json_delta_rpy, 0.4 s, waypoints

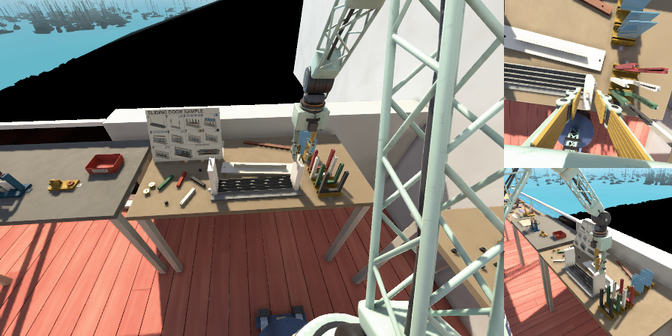R 730 -64 209, 1 0 -100, 1 -100 0, 38. Base. Camera 62 205 783, 72 -5 -69, -7 -100 0

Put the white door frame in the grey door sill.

{"arm": {"position": {"x": 3.4, "y": -15.5, "z": 61.1}, "rotation": {"roll": -0.1, "pitch": 0.2, "yaw": -7.2}, "grip": 0.17}}
